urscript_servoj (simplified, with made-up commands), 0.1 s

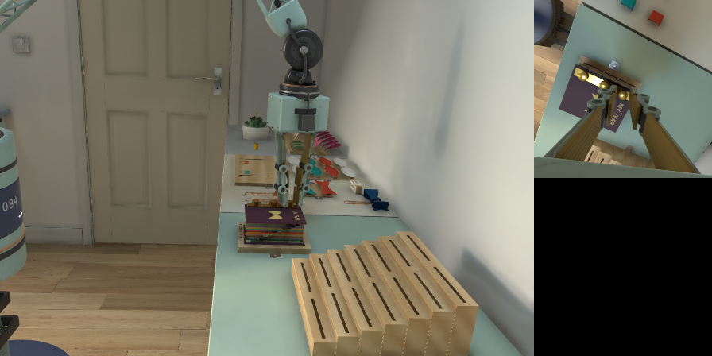R joints 2 45 102 0 33 -112, 816 -33 100, 0 0 -100, 94 34 0, 25. Torso joints 149. Base. Camera 701 -1068 466, 5 95 -30, 100 -3 6
servoj([0.0406, 0.7825, 1.7756, -0.0054, 0.5836, -1.9507])
rq_move(218)
set_torso([0.149])
set_base([0.000, 0.000, 0.0000])

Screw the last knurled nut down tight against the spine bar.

servoj([0.0406, 0.7822, 1.7766, -0.0055, 0.5820, -2.3180])
set_base([0.000, 0.000, -0.0002])
